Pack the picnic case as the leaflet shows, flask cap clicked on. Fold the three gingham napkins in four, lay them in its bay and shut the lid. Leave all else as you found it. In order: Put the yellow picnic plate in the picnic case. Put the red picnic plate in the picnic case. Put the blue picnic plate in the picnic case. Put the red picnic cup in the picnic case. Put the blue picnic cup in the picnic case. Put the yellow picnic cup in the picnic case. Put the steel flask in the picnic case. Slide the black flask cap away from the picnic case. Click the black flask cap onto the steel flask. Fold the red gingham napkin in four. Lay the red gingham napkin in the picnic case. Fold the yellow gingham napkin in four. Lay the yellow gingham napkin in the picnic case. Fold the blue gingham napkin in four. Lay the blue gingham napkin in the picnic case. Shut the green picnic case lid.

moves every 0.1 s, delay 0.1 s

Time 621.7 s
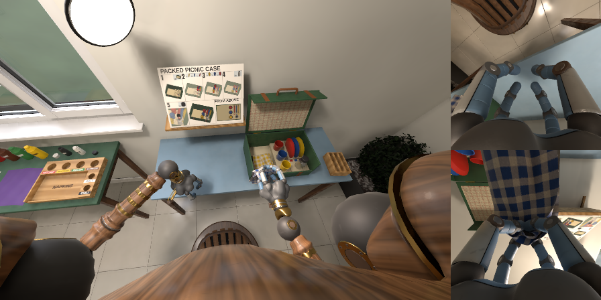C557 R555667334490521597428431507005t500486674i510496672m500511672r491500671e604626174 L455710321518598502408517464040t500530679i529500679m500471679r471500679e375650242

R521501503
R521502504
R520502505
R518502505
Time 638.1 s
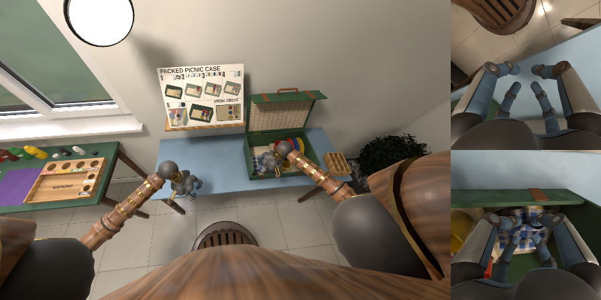C557 R571729366487598513423482561032t500474679i526500679m500526679r474500679e635641269 L455710320517598501408517464040t500530679i529500679m500471679r471500679e374649241

R501490492
R500488492
R500487493
R501487494
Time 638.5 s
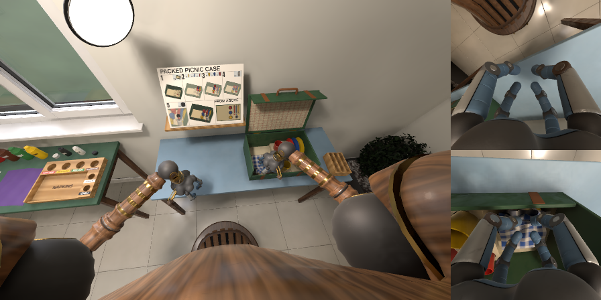C557 R571725363487598513423482561032t500474679i526500679m500526679r474500679e637640267 L455710320517598501408517464040t500530679i529500679m500471679r471500679e374649241

R501487494
R500486494
R501486495501500500500
R500486496e506495498
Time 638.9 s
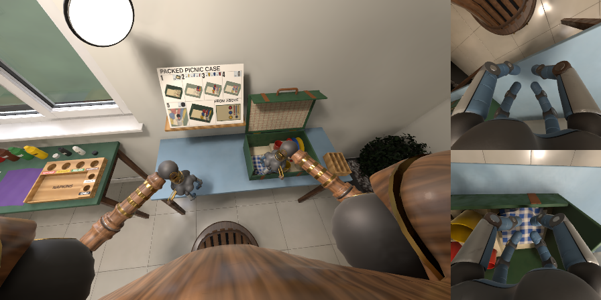C557 R572719360487598513423482561032t500474679i526500679m500526679r474500679e639638265 L455710320517598501408517464040t500530679i529500679m500471679r471500679e374649241

R500486497502500500500e505495498
R499486497502500500500e504496497
R500486497502500500500
R500486497502500500500
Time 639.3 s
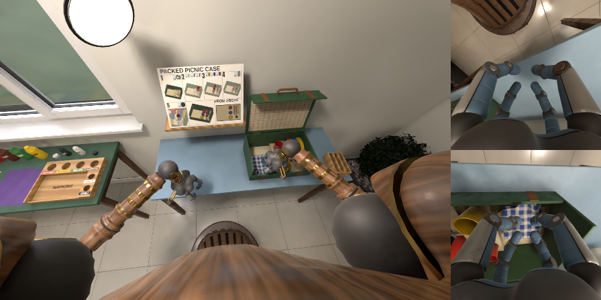C557 R572713359487598516423480561032t500474679i526500679m500526679r474500679e641636263 L455710321517598501408517464040t500530679i529500679m500471679r471500679e374649241

R500486497502501500500
R500486497502501500500
R499486497503500500500
R499487498
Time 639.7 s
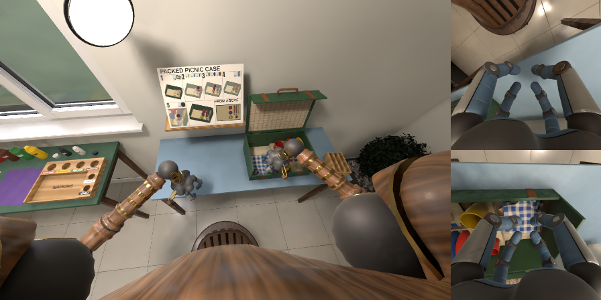C557 R572707358487597519424478561032t500474679i526500679m500526679r474500679e642635260 L455710321517598501408517464040t500530679i529500679m500471679r471500679e374649241

R500488498502500500500
R500489498
R500491498501500500500
R500493498501500500500
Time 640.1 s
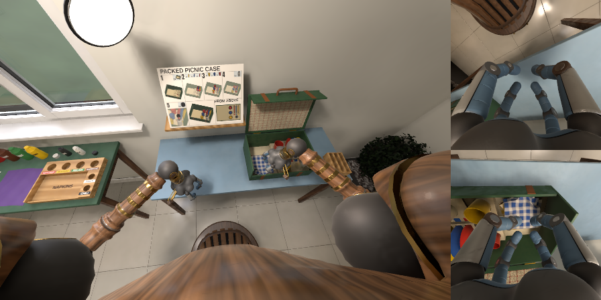C557 R572701358487597522424476560032t500474679i526500679m500526679r474500679e643634259 L455710321517598501408517464040t500530679i529500679m500471679r471500679e374649241

R500495498
hold
R499498499
hold
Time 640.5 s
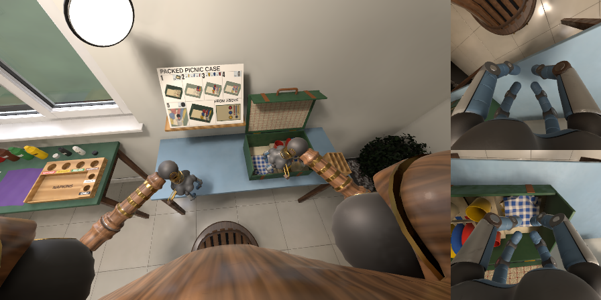C557 R572699357487597523424476560032t500474679i526500679m500526679r474500679e644634258 L455710321517598502408517464040t500530679i529500679m500471679r471500679e374649241

hold
R500499499501500500500
hold
hold
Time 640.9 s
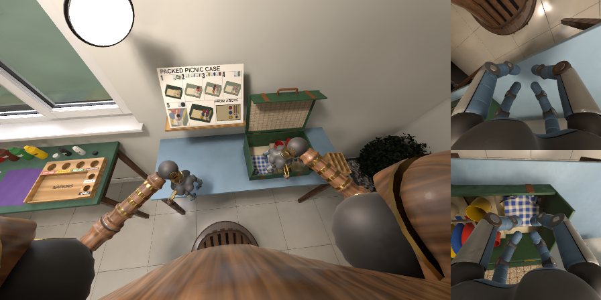C557 R572699358487596523424475560032t500474679i526500679m500526679r474500679e644634258 L455710321517598501408517464040t500530679i529500679m500471679r471500679e374649241

hold
R499498499 L500498499
R499493499e502492504 L500493499e500494502
R500486499e502485504 L499487499e500486502
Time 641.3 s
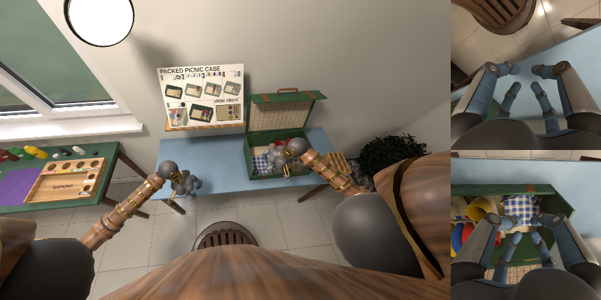C557 R572699358487596523424475560032t500474679i526500679m500526679r474500679e644634258 L455710321517598501408517464040t500530679i529500679m500471679r471500679e374650241

R500480499e500481502 L499481499e500481501
R499476498e499480502 L499476499e501480501
R499474498e500479503 L500474499e501480501
R500477499e500480503 L500478499e501481501
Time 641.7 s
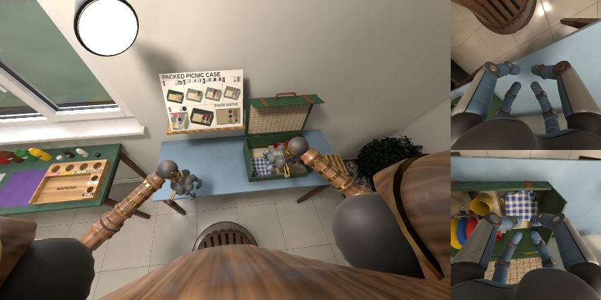C557 R572698357487596523424475560032t500474679i526500679m500526679r474500679e645634258 L455709321517598502408517464040t500530679i529500679m500471679r471500679e374650241

R500480500e499481502 L499481499e501481501
R499481499e499481502 L499481499e500480501
R499480499e499481502 L500480499e500480501
R500480499e499481502 L500480499e501481501
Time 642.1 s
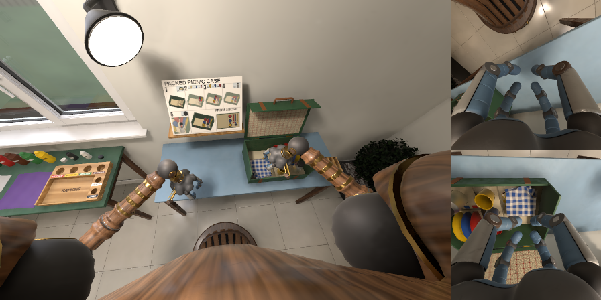C557 R572697357487596523424475560032t500474679i526500679m500526679r474500679e645634259 L455708321517598501408517464040t500530679i529500679m500471679r471500679e374650241

R500480498e499481501 L499480499e501481500
R499480498e499481501 L499480499e501480500
R499479499e499480502 L500480498e500480501
R500480499e499480503 L500480498e500480501
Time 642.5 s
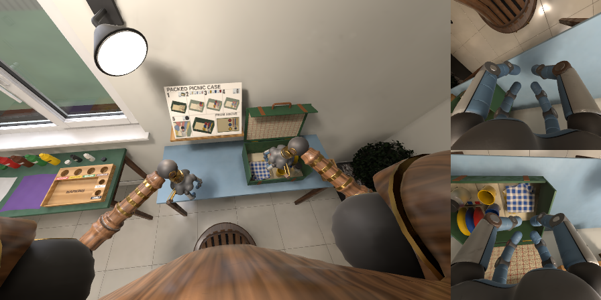C557 R572697357487596523424475560032t500474679i526500679m500526679r474500679e645634258 L455708321517598502408517464040t500530679i529500679m500471679r471500679e374651241

R500481499e499481502 L499482499e501481500
R499486499e498482501 L499486499e501481500
R499492499e498489501 L500492499e500487500
Le500496501
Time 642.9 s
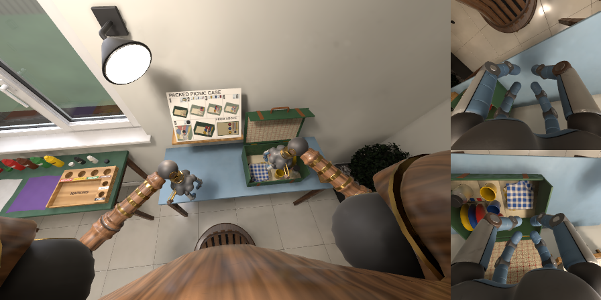C557 R572698358487596523424475560032t500474679i526500679m500526679r474500679e644633258 L455710321517598501408517464040t500530679i529500679m500471679r471500679e374649241

hold
hold
hold
R500499498
Re495506498
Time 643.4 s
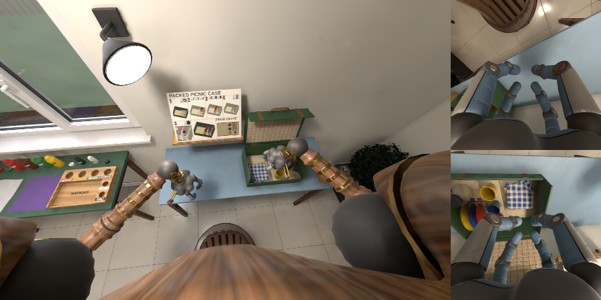C557 R572699358487596523424475560032t500474679i526500679m500526679r474500679e644633258 L455710321517598501408517464040t500530679i529500679m500471679r471500679e374649241

Re486516493
Re480521490
Re477522490
Re476521491
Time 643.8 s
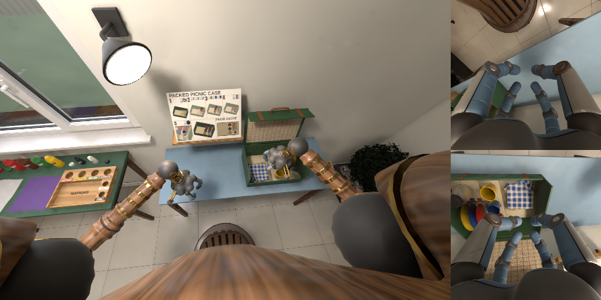C557 R572699357487596523424475560032t500474679i526500679m500526679r474500679e639638255 L455710321517598502408517464040t500530679i529500679m500471679r471500679e374649241

Re476520492
Re475520492
Re474519493
Re474518494
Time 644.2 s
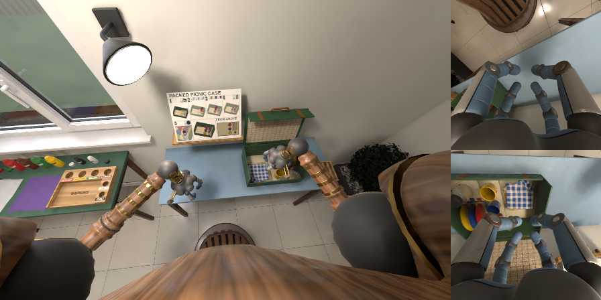C557 R572699357487596523424475560032t500474679i526500679m500526679r474500679e629648250 L455710321517598501408517464040t500530679i529500679m500471679r471500679e374649241

Re474517495
Re473517496
Re473516496
Re473514497
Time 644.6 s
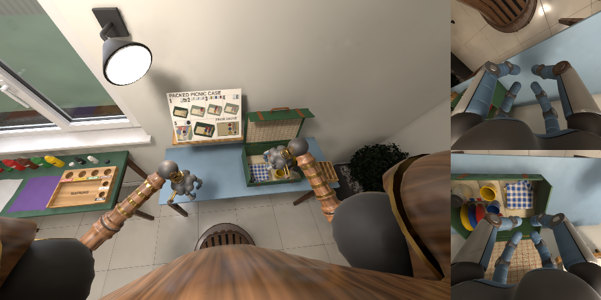C557 R572699357487596523424475560032t500474679i526500679m500526679r474500679e618655246 L455710321517598501408517464040t500530679i529500679m500471679r471500679e374649241

Re473513498
Re473512499
Re473512499
Re474511500
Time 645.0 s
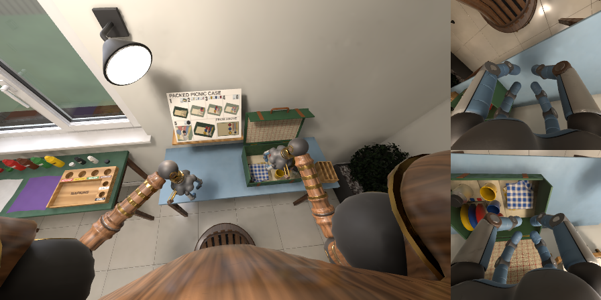C557 R572699358487596523424475560032t500474679i526500679m500526679r474500679e606661244 L455710321517598501408517464040t500530679i529500679m500471679r471500679e374649241

Re474510501
Re475508501
Re476507502
Re477507502
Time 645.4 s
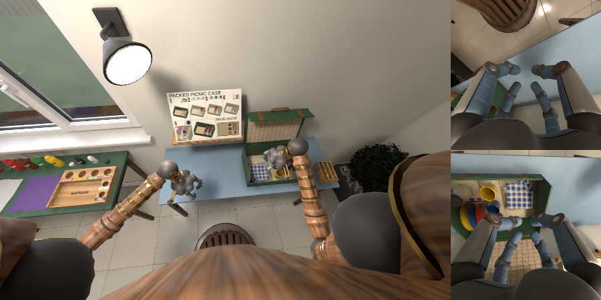C557 R572699357487596523424475560032t500474679i526500679m500526679r474500679e596665243 L455710321517598501408517464040t500530679i529500679m500471679r471500679e374649241

Re478506503
Re479505503
R501497500500500499500t500496500i504500500m500504500r496500500
R502494502501500499500
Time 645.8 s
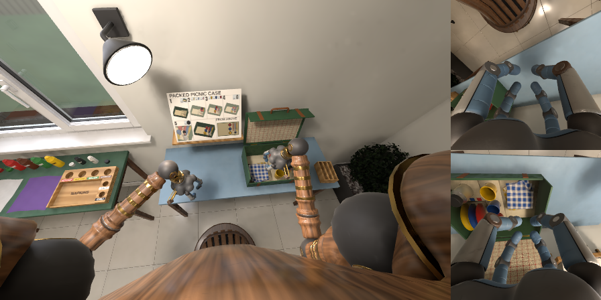C557 R572699357487596524424475560032t500474679i526500679m500526679r474500679e587668243 L455710321517598502408517464040t500530679i529500679m500471679r471500679e374649241

R504490504502500499500m500503500
R506486506503501499500
R508482509504501499500
R510479511504501498500
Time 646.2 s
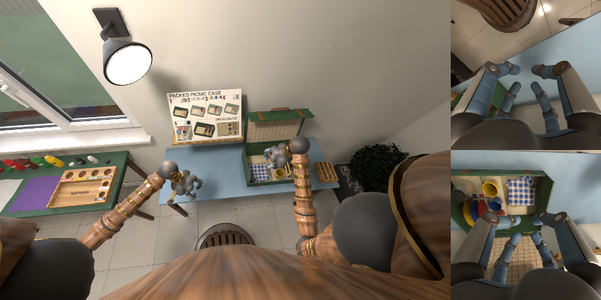C557 R574695360488596526424474560039t500471679i530500679m500530679r470500679e584669246 L455710321517598502408517464040t500530679i529500679m500471679r471500679e374649241

R510474512505501498500
R512470515507501497500
R513469517507501497500
R513469518506501497500
